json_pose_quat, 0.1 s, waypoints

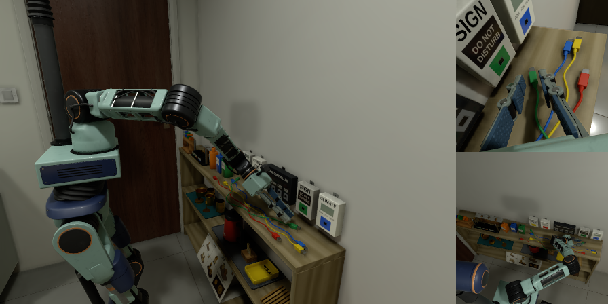R 619 -300 44, 42 -66 -62, -84 -55 1, 28. Base. Camera 113 -924 501, 39 88 -28, 91 -41 0
{"arm": {"position": [0.619, -0.300, 0.044], "rotation": [0.211, 0.793, -0.427, 0.378], "gripper": 0.028}, "base": [0.000, 0.000, 0.000]}

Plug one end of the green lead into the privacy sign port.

{"arm": {"position": [0.627, -0.312, 0.027], "rotation": [0.211, 0.791, -0.431, 0.381]}}
